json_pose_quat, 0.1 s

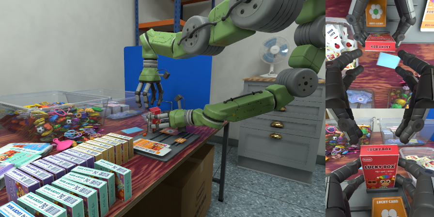R 547 -45 57, 98 -3 -20, -3 -100 0, 59, tips 18 -37 147, 18 37 147, -18 37 146, -18 -37 146. L 581 -47 121, 2 1 -100, 2 100 1, 66, tips 18 41 147, 18 -41 147, -18 -41 147, -18 41 146. Base. Camera 98 622 269, 52 -83 -20, -85 -53 1
{"right": {"position": [0.547, -0.045, 0.057], "rotation": [0.008, 0.773, -0.013, 0.634], "gripper": 0.059, "thumb": [0.018, -0.037, 0.147], "index": [0.018, 0.037, 0.147], "middle": [-0.018, 0.037, 0.146], "ring": [-0.018, -0.037, 0.146]}, "left": {"position": [0.581, -0.047, 0.121], "rotation": [0.011, 0.009, 1.000, 0.005], "gripper": 0.066, "thumb": [0.018, 0.041, 0.147], "index": [0.018, -0.041, 0.147], "middle": [-0.018, -0.041, 0.147], "ring": [-0.018, 0.041, 0.146]}, "base": [0.000, 0.000, 0.000]}

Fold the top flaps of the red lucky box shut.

{"right": {"gripper": 0.044, "thumb": [0.018, -0.035, 0.146], "index": [0.018, 0.032, 0.146], "middle": [-0.018, 0.033, 0.146], "ring": [-0.018, -0.033, 0.146]}, "left": {"position": [0.576, -0.047, 0.125], "rotation": [-0.018, 0.009, 1.000, 0.007]}}
